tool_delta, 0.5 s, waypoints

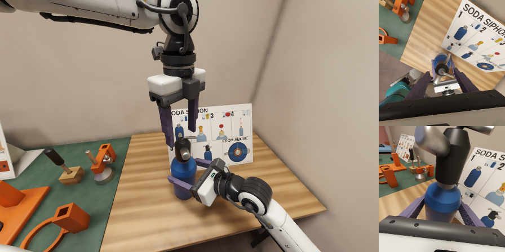R -31 414 284, -70 44 56, 62 0 78, 93. L -21 233 275, 0 100 -1, 68 0 74, 76. Base. Camera 542, 0 60 80, 100 0 0

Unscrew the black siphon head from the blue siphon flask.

R497501501500500500490 L500500492500501622500 B500500500
